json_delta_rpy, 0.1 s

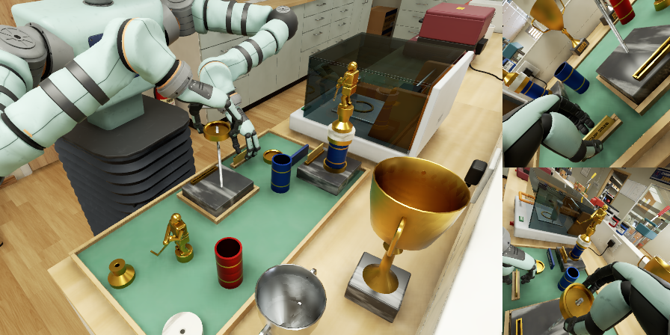R 468 -93 1050, -10 20 -98, 85 53 2, 48, tips 13 10 104, 18 70 105, 3 69 106. L 427 50 896, 0 0 -100, -99 10 0, 19, tips 13 -23 104, 18 -55 105, 4 -55 105. Camera 819 -492 1351, -45 66 -60, 83 56 -1

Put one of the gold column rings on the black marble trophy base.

{"right": {"position": {"x": 0.4, "y": -0.4, "z": -19.0}, "rotation": {"roll": 1.1, "pitch": 0.7, "yaw": 0.0}, "grip": 0.40}, "left": {"grip": 0.24}}
